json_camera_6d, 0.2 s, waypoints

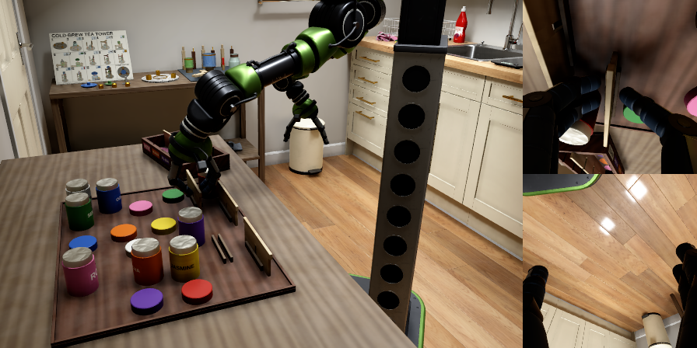R 162 -129 1675, 8 85 52, -93 -12 34, 126, tips 0 -75 146, 12 74 147, -12 74 147. L -145 33 1034, 2 77 63, -94 23 -24, 19, tips 0 19 145, 12 -18 146, -12 -17 146. Base. Camera 1308, 0 -92 -39
{"right": {"position": [0.162, -0.129, 1.675], "rotation": [-0.351, 0.507, -0.787, -0.933, -0.121, 0.339], "gripper": 0.126, "thumb": [0.000, -0.075, 0.146], "index": [0.012, 0.074, 0.147], "middle": [-0.012, 0.074, 0.147]}, "left": {"position": [-0.145, 0.033, 1.034], "rotation": [0.328, 0.591, -0.737, -0.944, 0.225, -0.240], "gripper": 0.019, "thumb": [0.000, 0.019, 0.145], "index": [0.012, -0.018, 0.146], "middle": [-0.012, -0.017, 0.146]}, "base": [0.000, 0.000, 0.000]}

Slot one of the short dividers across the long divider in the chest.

{"right": {"position": [0.162, -0.129, 1.675], "rotation": [-0.351, 0.507, -0.787, -0.933, -0.121, 0.339], "gripper": 0.126, "thumb": [0.000, -0.075, 0.146], "index": [0.012, 0.074, 0.147], "middle": [-0.012, 0.074, 0.147]}, "left": {"position": [-0.145, 0.032, 1.034], "rotation": [0.328, 0.591, -0.737, -0.944, 0.225, -0.240], "gripper": 0.018, "thumb": [0.000, 0.017, 0.145], "index": [0.012, -0.017, 0.146], "middle": [-0.012, -0.016, 0.146]}, "base": [0.000, 0.000, 0.000]}
